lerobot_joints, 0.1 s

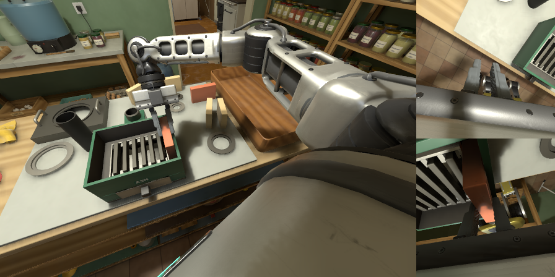R joints 88 33 -93 79 -60 99 -114, 416 -140 148, -52 18 -83, -33 -95 -1, 24. L joints 123 61 -101 120 -80 90 58, 406 240 288, 26 0 -96, 0 -100 0, 18. Torso joints 404. Base. Head -38 50. Camera 100 -48 473, 50 -40 -76, -62 -78 0
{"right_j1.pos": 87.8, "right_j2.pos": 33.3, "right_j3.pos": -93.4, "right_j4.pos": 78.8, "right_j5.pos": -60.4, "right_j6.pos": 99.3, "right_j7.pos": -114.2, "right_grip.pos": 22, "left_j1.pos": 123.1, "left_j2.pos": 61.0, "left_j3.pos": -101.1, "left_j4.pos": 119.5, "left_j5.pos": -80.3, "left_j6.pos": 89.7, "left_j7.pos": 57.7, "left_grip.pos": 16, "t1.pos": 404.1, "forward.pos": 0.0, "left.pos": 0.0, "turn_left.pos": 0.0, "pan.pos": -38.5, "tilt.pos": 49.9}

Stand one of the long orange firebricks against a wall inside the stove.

{"right_j1.pos": 87.6, "right_j2.pos": 33.3, "right_j3.pos": -93.4, "right_j4.pos": 78.8, "right_j5.pos": -60.5, "right_j6.pos": 99.2, "right_j7.pos": -114.3, "right_grip.pos": 34, "left_j1.pos": 123.1, "left_j2.pos": 61.0, "left_j3.pos": -101.1, "left_j4.pos": 119.5, "left_j5.pos": -80.2, "left_j6.pos": 89.8, "left_j7.pos": 57.7, "left_grip.pos": 16, "t1.pos": 403.9, "forward.pos": 0.0, "left.pos": 0.0, "turn_left.pos": 0.0, "pan.pos": -38.5, "tilt.pos": 49.9}
